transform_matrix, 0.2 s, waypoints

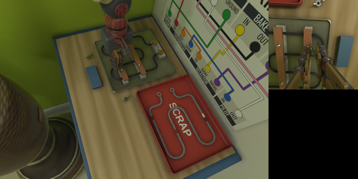R 560 71 96, 0 -1 -100, -99 -17 0, 13. Camera 473 -305 651, 19 41 -89, 95 -30 7
matrix: 0.171 -0.985 -0.004 0.560 -0.985 -0.171 -0.009 0.071 0.008 0.005 -1.000 0.096; gripper: 0.013

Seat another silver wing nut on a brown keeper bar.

matrix: 0.314 -0.949 0.004 0.571 -0.949 -0.314 -0.001 0.080 0.002 -0.003 -1.000 0.091; gripper: 0.009
